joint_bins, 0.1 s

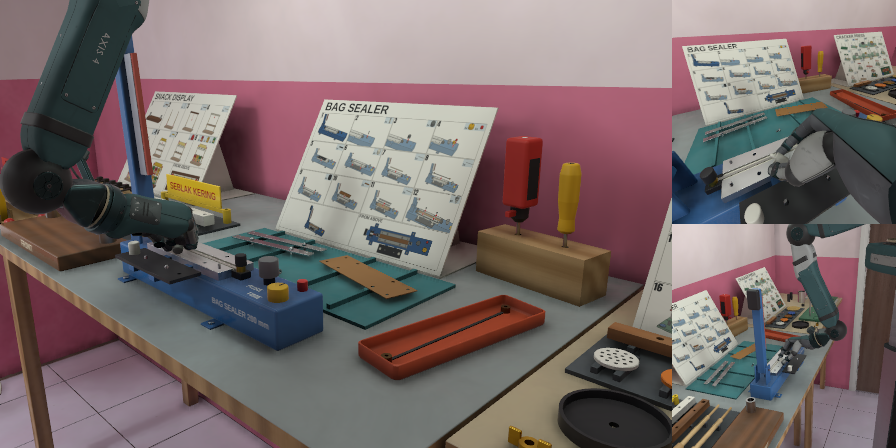R joints 48 97 112 -86 59, 349 -269 882, 73 -4 -69, -3 -100 2, 6, tips 15 32 125, 16 61 126, 7 44 68. Torso joints 934. Base. Camera -499 -459 1138, 96 -5 -26, -6 -100 -1

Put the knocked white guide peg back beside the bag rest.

128 128 128 128 128 31 128 128 128 128 128 128 128 128 128 128 128 128 128
